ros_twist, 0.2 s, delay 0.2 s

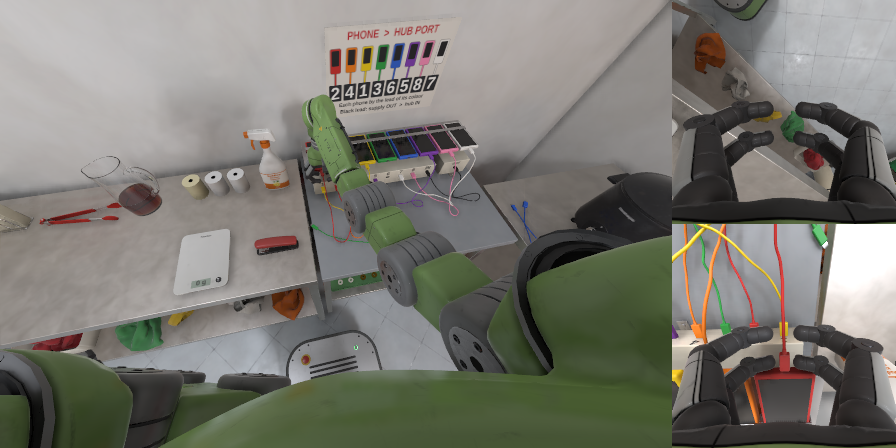R 670 -85 127, 0 0 -100, 0 100 0, 19, tips 18 -18 131, 18 17 130, -18 18 130, -18 -18 130. L 175 555 103, 0 0 -100, -71 71 0, 21, tips 18 18 131, 18 -18 130, -18 -19 130, -18 19 131. Base. Camera 101 -12 735, 52 -11 -85, -20 -98 0

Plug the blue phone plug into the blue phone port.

right_twist: {linear: {x: -0.117, y: -0.008, z: 0.060}, angular: {x: 0.00, y: 0.00, z: 0.00}}
right_gripper: {position: 0.019}
right_thumb: {thumb_x: 0.000, thumb_y: 0.000, thumb_z: 0.000}
right_index: {index_x: 0.000, index_y: 0.000, index_z: 0.000}
right_middle: {middle_x: 0.000, middle_y: 0.000, middle_z: 0.000}
right_ring: {ring_x: 0.000, ring_y: 0.000, ring_z: 0.000}
left_twist: {linear: {x: 0.000, y: 0.000, z: 0.000}, angular: {x: 0.00, y: 0.00, z: 0.00}}
left_gripper: {position: 0.020}
left_thumb: {thumb_x: 0.000, thumb_y: 0.000, thumb_z: 0.000}
left_index: {index_x: 0.000, index_y: 0.000, index_z: 0.000}
left_middle: {middle_x: 0.000, middle_y: 0.000, middle_z: 0.000}
left_ring: {ring_x: 0.000, ring_y: 0.000, ring_z: 0.000}
cmd_vel: {linear: {x: 0.000, y: 0.000}, angular: {z: 0.00}}
